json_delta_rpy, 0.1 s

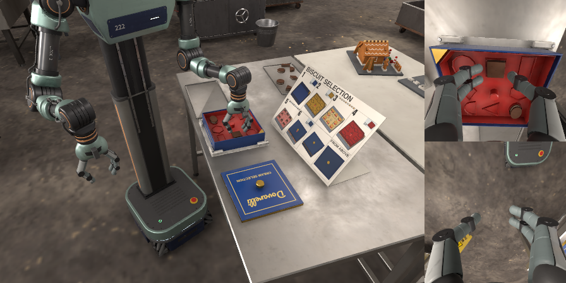R 402 -341 154, 0 0 -100, 0 100 0, 50, tips 0 -34 145, 12 33 146, -12 33 146. L 428 210 75, 0 0 -100, -38 -92 0, 43, tips 0 30 145, 12 -30 146, -12 -29 146. Base. Camera 1137 -426 822, -62 44 -65, 60 80 -4

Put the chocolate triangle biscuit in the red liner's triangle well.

{"left": {"position": {"x": -4.1, "y": 11.2, "z": 10.4}, "rotation": {"roll": -0.3, "pitch": 0.4, "yaw": -1.0}, "grip": 0.35}}
